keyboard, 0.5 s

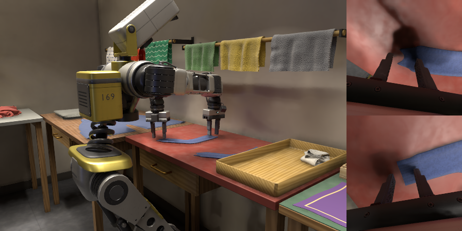R 196 344 1372, -4 100 -2, -81 -5 -58, 39. L -76 344 1325, 4 100 -2, 94 -4 -35, 45. Base. Camera 1130, 0 18 98, 100 2 0

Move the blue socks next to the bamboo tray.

R> f11 x6 L> f11 x5
